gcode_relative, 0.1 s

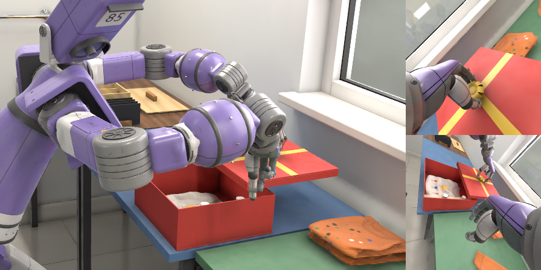R 460 -335 211, -1 0 -100, 51 86 0, 32, tips 15 23 124, 24 70 125, 7 71 125, -10 40 66. L 621 -3 174, 1 2 -100, -98 18 -1, 43, tips 15 -18 124, 24 -75 125, 7 -76 125, -10 -42 56. Base. Camera -46 -1516 753, 29 90 -32, 96 -29 6

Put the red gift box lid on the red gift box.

T1 G91 G1 X0.0 Y0.0 Z0.0 A0.0 B0.0 C0.0 S32.3
T2 G91 G1 X-9.9 Y-1.8 Z-0.2 A0.0 B0.0 C0.0 S28.0
